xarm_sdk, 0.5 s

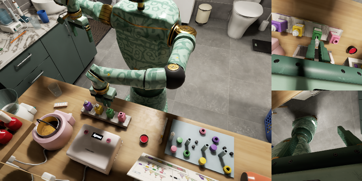R 289 -281 284, 0 0 -100, 0 -100 0, 110. L 519 52 144, 0 0 -100, -21 98 0, 11. Base. Camera 792 431 805, -50 -36 -79, -54 84 -4
right.set_servo_cartesian([288.8, -281.3, 284.2, -180.0, 0.1, 0.0])
right.set_gripper_position(850)
left.set_servo_cartesian([519.2, 52.2, 144.1, 180.0, 0.3, -167.8])
left.set_gripper_position(87)
base.move(0.0, 0.0, 0.0)

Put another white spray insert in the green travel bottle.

right.set_servo_cartesian([288.8, -281.1, 284.2, -180.0, 0.1, 0.0])
left.set_servo_cartesian([519.5, 52.6, 111.5, 180.0, 0.3, -167.8])
left.set_gripper_position(3)
base.move(0.2, -0.2, 0.0)
